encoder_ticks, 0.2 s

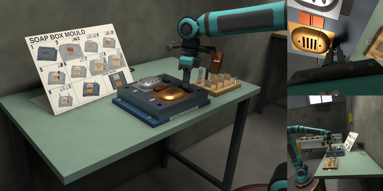R joints -9 -13 118 0 75 167, 507 67 912, 0 0 -100, 37 -93 0, 12. Camera -72 929 1332, 62 -66 -42, -72 -69 3
1950,1897,3387,2046,2907,3947,12

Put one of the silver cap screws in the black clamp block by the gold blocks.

1950,1898,3387,2046,2905,3957,0
